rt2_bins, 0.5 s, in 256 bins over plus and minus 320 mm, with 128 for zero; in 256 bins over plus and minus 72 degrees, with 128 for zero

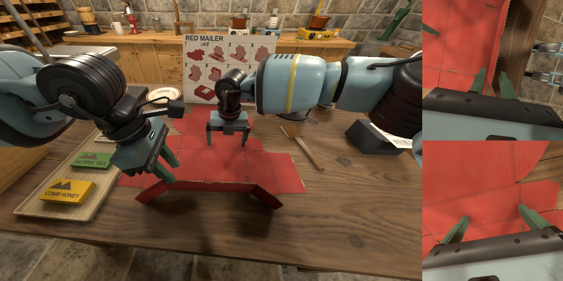R 573 -54 18, 0 -1 -100, -4 -100 1, 110. L 397 91 110, -4 -34 -94, -100 5 2, 31. Base. Head 0 46. Camera 224 0 389, 69 0 -72, 0 -100 0

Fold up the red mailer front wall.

0 128 128 123 128 128 128 0 129 128 108 128 126 128 255 128 128 128 128 128
